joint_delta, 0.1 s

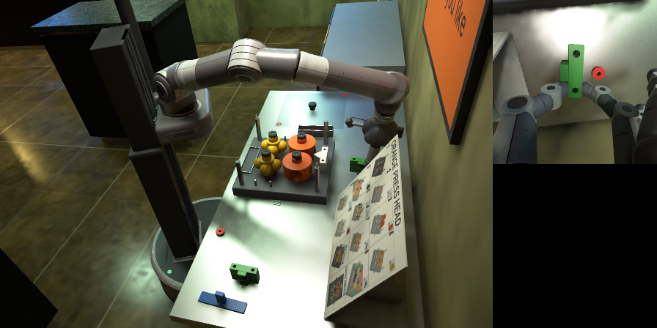R joints 49 64 42 57 -61 91 -101, 662 -337 83, -7 11 -99, 51 86 6, 13, tips 0 -19 175, 30 109 169, 0 17 177, -30 110 169. Torso joints 730. Base. Camera 252 -1197 863, 1 78 -63, 98 -12 -14

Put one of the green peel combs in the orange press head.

R506504520496478514501487t500526488i500493504m500461478r500496502 B500500500
